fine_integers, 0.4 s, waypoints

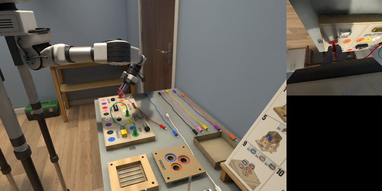R 591 94 855, -60 -17 -78, 26 -96 1, 12. Base. Camera 455 -869 1285, 25 87 -43, 96 -28 -3
59061,9407,85540,28554,3793,-9915,1209,0,0,0

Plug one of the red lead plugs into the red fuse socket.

59072,9408,84345,28565,3799,-9899,1,-3,2,1
